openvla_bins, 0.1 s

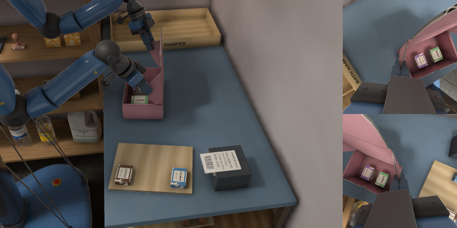R -83 -84 1149, 46 42 78, 53 57 -62, 6. L -82 -273 1346, 35 80 48, -53 59 -61, 6. Base. Camera 902, 2 -72 -69

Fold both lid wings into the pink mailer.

126 127 130 129 140 136 0 126 130 126 128 119 117 0 128 128 128
